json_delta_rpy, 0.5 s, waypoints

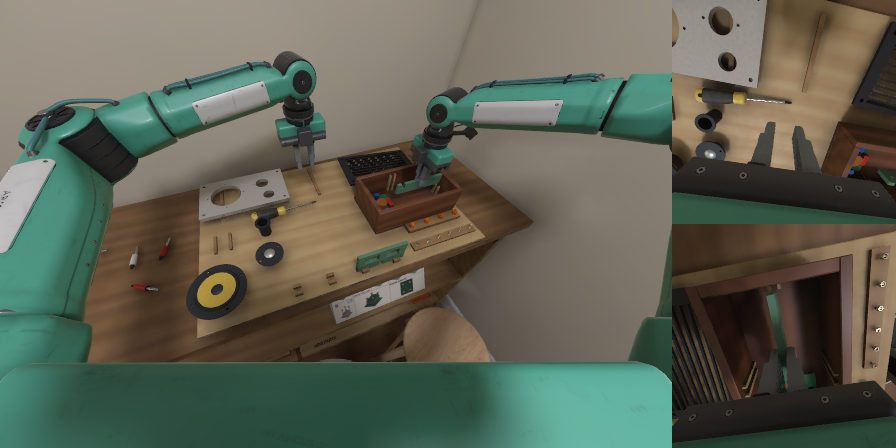R 656 -253 103, 0 1 -100, -94 -35 -1, 8. L 649 82 169, 0 0 -100, 35 -94 0, 23. Base. Head 0 50. Camera 133 -1 538, 63 0 -77, 0 -100 0

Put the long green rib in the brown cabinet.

{"right": {"position": {"x": 2.1, "y": -6.3, "z": -23.1}, "rotation": {"roll": -0.3, "pitch": -0.3, "yaw": 0.2}, "grip": 0.00}, "left": {"position": {"x": 0.3, "y": -0.1, "z": -0.1}, "rotation": {"roll": 0.2, "pitch": -0.4, "yaw": 0.3}}, "base": {"forward": 0.2, "left": 0.1, "turn_left": 0.0}}
